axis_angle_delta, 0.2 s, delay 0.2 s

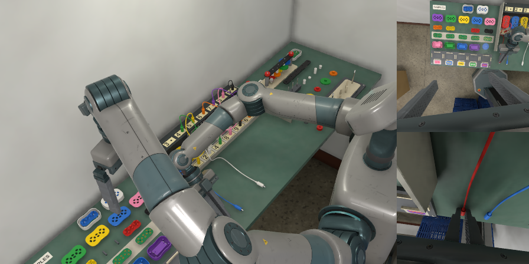R 458 68 17, -70 12 -70, -18 -98 0, 11. L 523 380 522, 0 0 -100, 0 -100 0, 128. Base. Camera 68 801 1264, 38 -60 -70, -88 -48 -7

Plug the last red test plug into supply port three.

right position: 1.8 -1.2 4.5; rotation: -0.19 -0.98 -0.03 14.0; gripper: 0.0
left position: 0.0 0.0 0.0; rotation: 0.90 -0.43 -0.01 0.1
base: 0.0 0.0 0.0
